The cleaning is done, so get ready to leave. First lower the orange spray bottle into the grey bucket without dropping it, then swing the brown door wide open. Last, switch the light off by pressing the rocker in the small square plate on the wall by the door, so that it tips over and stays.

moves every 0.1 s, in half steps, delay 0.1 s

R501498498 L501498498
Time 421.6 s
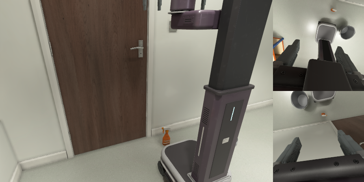C522 R606476567501600500407500465094e638379519 L525477546500600500594500534094e548380493

R501502498 L501502498
R501508498e500508500 L501508498e500508500
R501516498e501518498 L501516498e501518498
R501524498e501528498 L501524498e501528498
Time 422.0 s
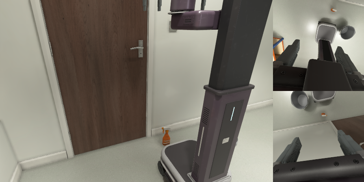C522 R606478567501600500406500465094e638381519 L525480546500600500594500534094e548382493

R501534498e501536498 L501532498e501536498
R501542498e500542500 L501542498e500542500
R501550498e499544502 L501550498e498546504
R501552498e497544505 L501554498e497544505
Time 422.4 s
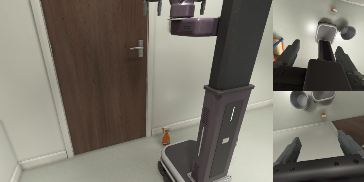C522 R606488567501600500406500465094e638389520 L525489546500600500594500534094e548391493

R501548498e499544502 L503548499e499544502
R503544499e500544500 L503544499e500544500
R503542499e500544500 L501540498e501544498
R501542498e500544500 L501542498e500544500
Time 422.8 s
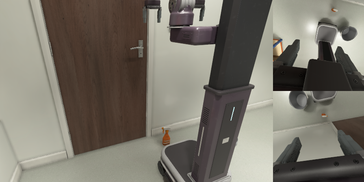C522 R606497567501600500406500465094e637399520 L526498546500600500594500534094e548400494

R501540498e501544498 L501540498e501544498
R501542498e501544498 L501542498e501544498
R501544498e500544500 L501542498e500544500
R501542498e500544500 L501542498e500544500
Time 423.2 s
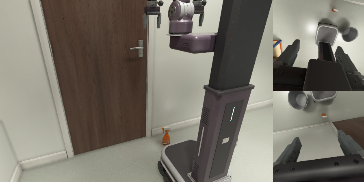C522 R606506567501600500406500465094e637408520 L526507546500600500594500534094e548409494

R501542498e500544500 L501542498e500544500
R501542498e501544498 L501540498e501544498
R501542498e501544498 L501542498e500544500
R501544498e500544500 L501544498e499544502
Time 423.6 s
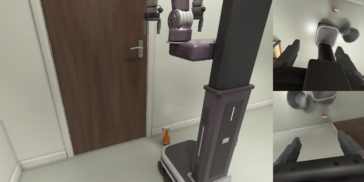C522 R606515567501600500406500465094e637417520 L525516546500600500594500534094e548418494

R501542498e500544500 L501542498e500544500
R501542498e500542500 L501542498e501544498
R501542498e500542500 L501542498e500544500
R501542498e500544500 L501542498e500542500
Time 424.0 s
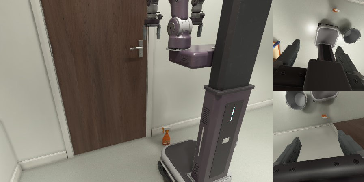C522 R606526567501600500406500465094e637426520 L525527546500600500594500534094e548428494

R501540498e501544498 L501540498e500542500
R501542498e500544500 L503542499e500544500
R501542498e500544500 L503542499e500544500
R503540499e500542500 L500540500e500544500
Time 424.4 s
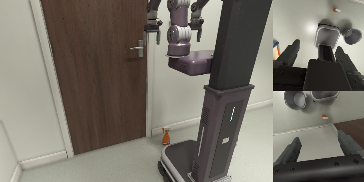C522 R606533567501600500406500465094e637435520 L526535546500600500594500534094e548437494

R503540499e501542498 L501540498e501542498
R501542498e500544500 L501542498e500542500
R501538498e501544498 L501540498e501542498
R501532498e503542495 L501532498e503542495
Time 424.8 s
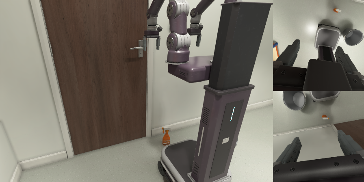C522 R606543567501600500406500465094e637444520 L526544546500600500594500534094e548445494

R501524498e503536495 L501522498e504536493
R501516498e501522498 L501514498e502522496
hold
hold
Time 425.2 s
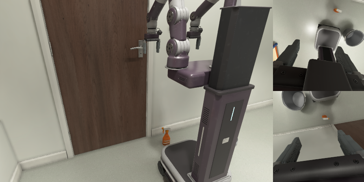C522 R606546567501600500406500465094e638449519 L526547546500600500594500534094e548451493

hold
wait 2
R501502498 L501502498
R501508498e500508500 L501508498e500508500
R501516498e500518500 L501516498e500518500
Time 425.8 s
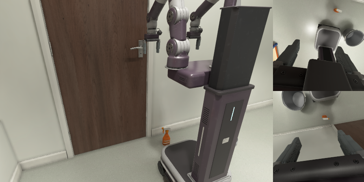C522 R606546567501600500406500465094e638450519 L526547546500600500594500534094e548451493

R500524500e501528498 L501524498e500528500
R500532500e501536498 L500532500e500536500
R501542498e500542500 L500542500e500542500
R501550498e499544502 L500548500e499546502
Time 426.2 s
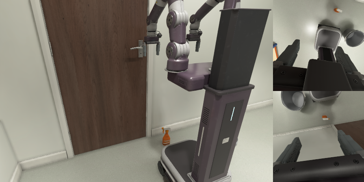C522 R606552567501600500406500465094e638457519 L525554546500600500594500534094e548458493

R501556498e497546505 L501556498e497546505
R500550500e498546504 L501550498e498544504
R500544500e499544502 L501546498e499544502
R501542498e500542500 L501542498e500544500
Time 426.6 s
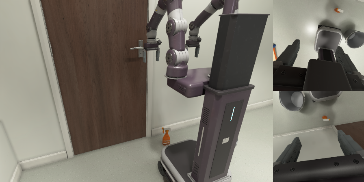C522 R606563567501600500406500465094e637466520 L525564546500600500594500534094e548467494

R501540498e501544498 L501540498e501544498
R501540498e501544498 L503540499e501544498
R501542498e500544500 L503542499e500544500
R501542498e500544500 L500542500e500544500
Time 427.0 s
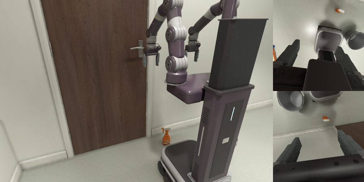C522 R606573567501600500406500465094e637475520 L526575546500600500594500534094e548477494

R500542500e500544500 L500542500e500544500
R501546498e499544502 L501544498e500544500
R501544498e500544500 L501542498e500544500
R501544498e500544500 L501544498e500544500
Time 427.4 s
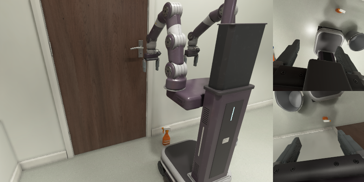C522 R606582567501600500406500465094e637485520 L526583546500600500594500534094e548486494

R500540500e501544498 L501542498e500544500
R502542501e500544500 L501542498e500544500
R503542499e500544500 L500542500e500544500
R501544498e500544500 L500544500e500544500
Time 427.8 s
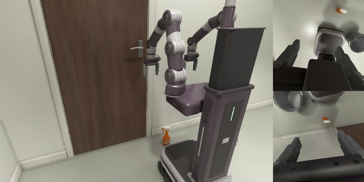C522 R606591567501600500406500465094e637494520 L526592545500600500594500534094e548495494

R501542498e500544500 L501542498e500544500
R501542498e501544498 L501540498e501542498
R501542498e500544500 L501542498e500542500
R500540500e500542500 L501540498e500544500
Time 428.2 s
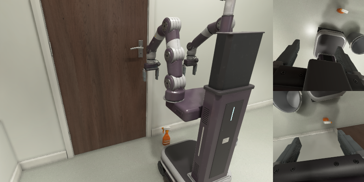C522 R606600567501600500406500465094e637503520 L526601546500600500594500534094e548504494

R500540500e500542500 L500540500e500544500
R501542498e500544500 L500540500e501544498
R501542498e501544498 L501542498e500544500
R501540498e501544498 L501540498e501542498
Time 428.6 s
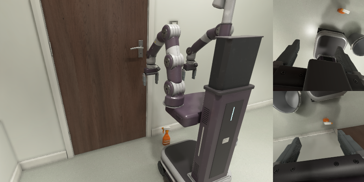C522 R606609567501600500406500465094e637512520 L525610546500600500594500534094e548513494

R501532498e503542495 L501534498e503542495
R501524498e503534495 L501524498e503534495
R500516500e501522498 L501514498e502522496
R500506500
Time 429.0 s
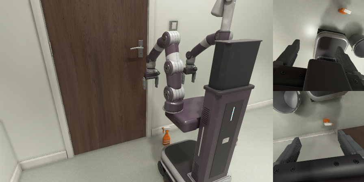C522 R606615567500600500406500465094e638519519 L526617545500600500594500534094e548520493

hold
hold
R496518503500494500500
R491536509500486500497
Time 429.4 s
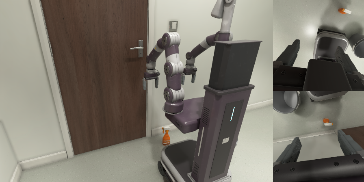C522 R606617568501600500407500463094e637520520 L526617545500600500594500534094e548520493

R483558516500476500500
R478574520502468501500
R477584522502464501500
R476586524502464501495
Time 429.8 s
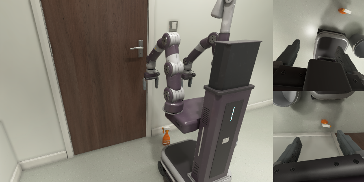C522 R602631571501600499417500445091e629523532 L526617545500600500594500534094e548520493

R474586525502464501500
R474586525502464501500
R475588523502462501500
R475588523501462503496
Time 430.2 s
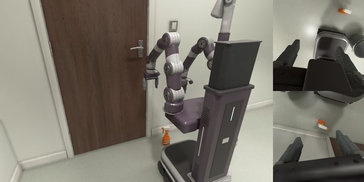C522 R596650576501600499434500425086e618533546 L525617545500600500594500534094e548520493

R475588523501464503500
R475588523502464501500
R474588525504462502500
R474586525504462502495
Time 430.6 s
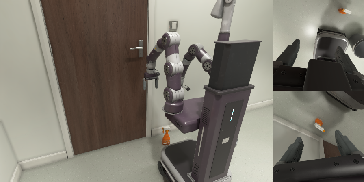C522 R590671582501600500459500409077e608547558 L525617545500600500594500534094e548520493

R474586525502464501500
R474588525502464501500
R474588525502462501500
R475586523501462503496
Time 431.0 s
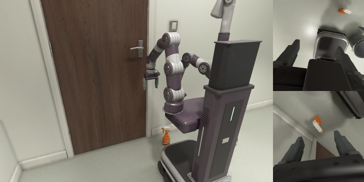C522 R586687586501600499481500402077e601564566 L525617546500600500594500534094e548520493

R474586525501462503500
R475588526504464502500
R475594526504466502500
R477598522502468501500
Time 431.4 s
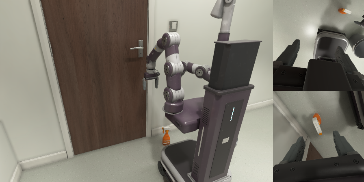C522 R581706591501600500507500400073e596583571 L525617545500600500594500534094e548520493

R480596517502474501500
R487588511502482501497
R492568507503490504500
R495544504
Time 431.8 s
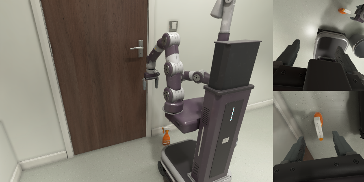C522 R578726593500600500521500402070e595602572 L525617546500600500594500534094e548520493

R499520502
hold
R500500500
hold
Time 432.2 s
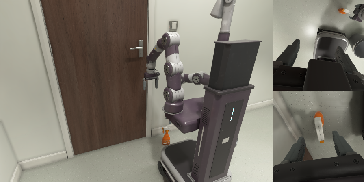C522 R578728593500600500521500402070e595605572 L525617545500600500594500534094e548520493

L502500501
R500508500e497510501 L502510501e499510502
R500524500e497528501 L501526498e500528500
R501540498e500542500 L501538498e500542500
R500542500e500544500 L501540498e501544498
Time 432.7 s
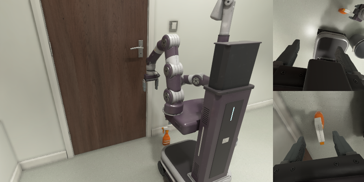C522 R578734593500600500521500402070e595610572 L525623546500600500594500534094e548525493

R500534500e500536500 L501534498e500538500
R500518500 L501520498e500522500
hold
hold
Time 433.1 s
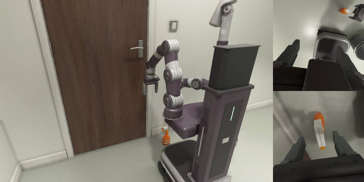C522 R578737593500600500521500402070e595615572 L525627546500600500594500534094e548530493

hold
hold
R497518496500498500494
R494540495
R494562495501498498497
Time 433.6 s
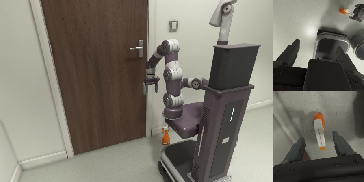C522 R577740593500600500522500402064e595619571 L525627545500600500594500534094e548530493

R496572498500500500496
R500566500500500500500
R502550501
R500538500
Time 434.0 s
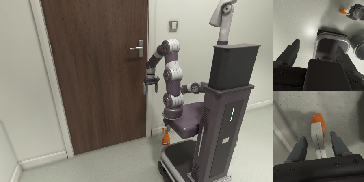C522 R577755593501600500522499403060e596635568 L525627546500600500594500534094e548530493

R500532500
R500518500
hold
hold
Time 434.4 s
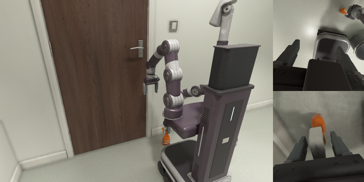C522 R577759593501600500522500403060e597640567 L525627546500600500594500534094e548530493

R503498499500500500494
hold
R500500500500500500494
hold
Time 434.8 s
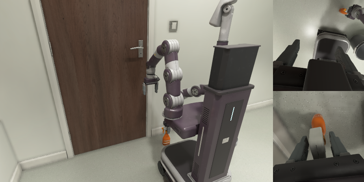C522 R577759593501600500522500403048e598640567 L525627546500600500594500534094e548530493

R500498500500500500494
hold
R501498498500500500494
hold
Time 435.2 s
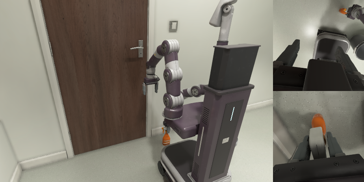C522 R577759593501600500522500403036e598640567 L525627546500600500594500534094e548530493

R500498500502500501494
hold
R500498500500500500494
hold
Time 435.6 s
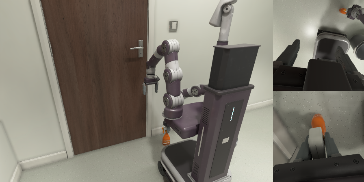C522 R577759592501600500522500403033e597640567 L525627546500600500594500534094e548530493

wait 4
R500496500
hold
hold
R503478499
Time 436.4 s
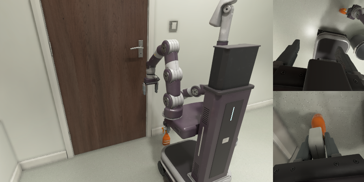C522 R577759592501600500522500403033e597640567 L525627546500600500594500534094e548530493

R505458498
R510430498
R520410492
R525392491
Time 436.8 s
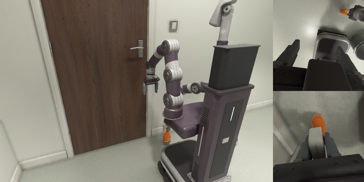C522 R579747592500600500522500403033e596624571 L525627546500600500594500534094e548530493

R529386488
R529384488
R529382488
R529382488
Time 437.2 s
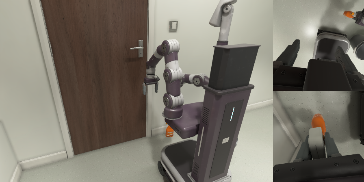C522 R585724589500600500522500403033e597599572 L525627546500600500594500534094e548530493

R530384486
R532384487
R534384486
R543390482
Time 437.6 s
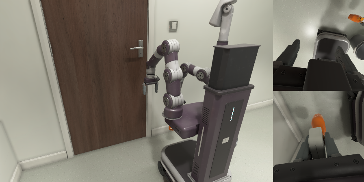C522 R591701587500600500522500403033e604576568 L525627546500600500594500534094e548530493

R558402476
R577424470
R594446463
R605470458
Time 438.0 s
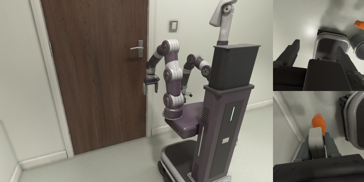C522 R609684580500600501522501403033e615560563 L525627546500600500594500534094e548530493

R611486456
R611494456
R611496456e581494488 Le502500501
R612496454e589500467 Le502500501
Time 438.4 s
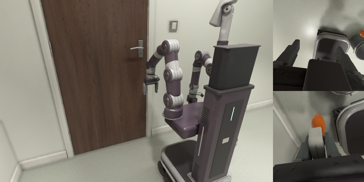C522 R628683572500600500522500403033e631556563 L526627546500600500594500534094e548530493

R611496456e591502455 Le502500501
R611494456e590500452 Le499500502
R612494457e589500454
R612494457e587500450 Le501502498
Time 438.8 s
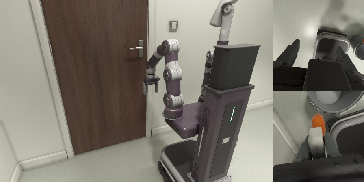C522 R654684562499600500522500403033e650556556 L526627546500600500594500534094e548531493

R612494457499500497500e584500451
R611492456e582498450
R612492457e583498453
R606492456e584498465 Le498496504
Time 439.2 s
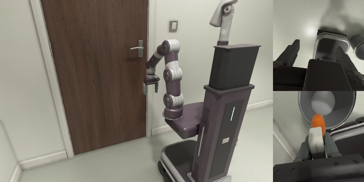C522 R674684554500600500523500403033e669556547 L526627546500600500594500534094e548530493

R600494460e579500469 Le499500502
R577494468e560500475 Le501504498
R552494478e539500482
R526494489e518500491
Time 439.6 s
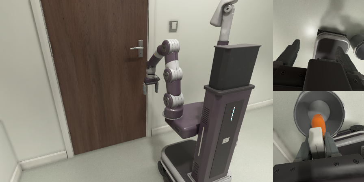C522 R691683548500600500523500403033e682556542 L526627546500600500594500534094e548530493

Re506502497
hold
R500496500
hold
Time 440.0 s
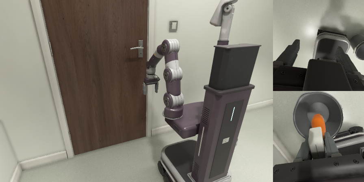C522 R691683548500600500523500403033e683556541 L526627546500600500594500534094e548530493

R498498499
R496516500
R488538501
R479564501
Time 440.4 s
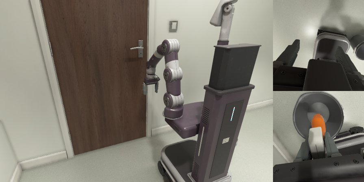C522 R690688548500600500523500403033e682561542 L526627546500600500594500534094e548530493

R477584501
R479598501
R485602499
R492602498500502500500
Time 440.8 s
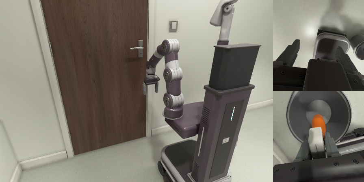C522 R687708548500600500523500403033e679581542 L526627546500600500594500534094e548530493

R496604498
R500604500
R500604500
R500604500
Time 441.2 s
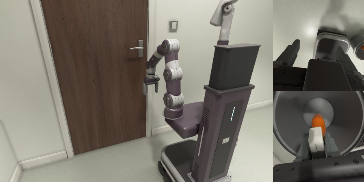C522 R686732548500600500522500402033e679605542 L526627546500600500594500534094e548530493

R500602500
R500590500
R500572500
R500550500
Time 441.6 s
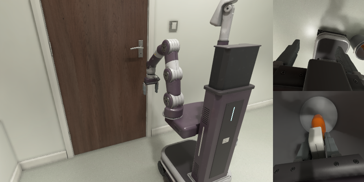C522 R686752548500600500522500402033e679625542 L526627546500600500594500534094e548530493

R500532500
R500522500
R500518500
R500510500
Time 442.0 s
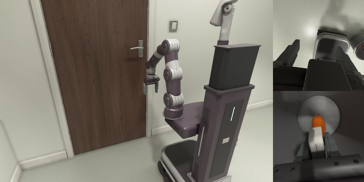C522 R686758548500600500522500402033e679631542 L526627546500600500594500534094e548530493

hold
hold
hold
R500496500
hold
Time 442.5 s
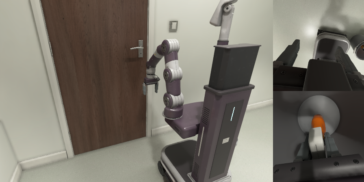C522 R686758548500600500522500402033e679631542 L526627545500600500594500534094e548530493

hold
hold
hold
R500498500500500500527
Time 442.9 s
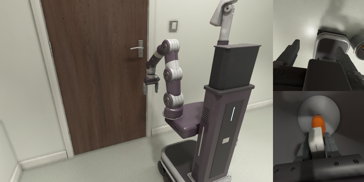C522 R686758548500600500522500402033e679631542 L526627546500600500594500534094e548530493

hold
hold
hold
R498494499 L499500502502498501500
